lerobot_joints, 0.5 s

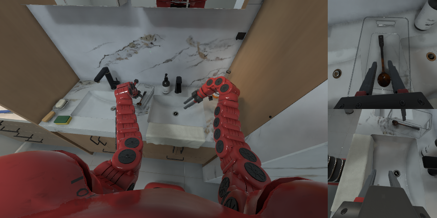R joints 27 22 -12 12 29 -39 -82, 683 -94 137, 0 57 -82, 100 0 -1, 36. L joints -19 21 23 8 32 -25 155, 795 281 69, 51 -5 -86, -9 -100 0, 32. Torso joints 698. Camera 161 8 738, 62 6 -79, 10 -99 0
{"right_j1.pos": 26.7, "right_j2.pos": 22.5, "right_j3.pos": -11.6, "right_j4.pos": 11.8, "right_j5.pos": 28.9, "right_j6.pos": -38.7, "right_j7.pos": -81.8, "right_grip.pos": 46, "left_j1.pos": -18.8, "left_j2.pos": 20.7, "left_j3.pos": 22.7, "left_j4.pos": 8.3, "left_j5.pos": 32.5, "left_j6.pos": -24.5, "left_j7.pos": 155.3, "left_grip.pos": 40, "t1.pos": 697.8}

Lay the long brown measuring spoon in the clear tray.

{"right_j1.pos": 26.7, "right_j2.pos": 22.5, "right_j3.pos": -11.6, "right_j4.pos": 11.7, "right_j5.pos": 28.9, "right_j6.pos": -38.7, "right_j7.pos": -81.7, "right_grip.pos": 46, "left_j1.pos": -17.6, "left_j2.pos": 18.9, "left_j3.pos": 27.2, "left_j4.pos": 14.7, "left_j5.pos": 41.7, "left_j6.pos": -31.2, "left_j7.pos": 165.0, "left_grip.pos": 49, "t1.pos": 697.3}
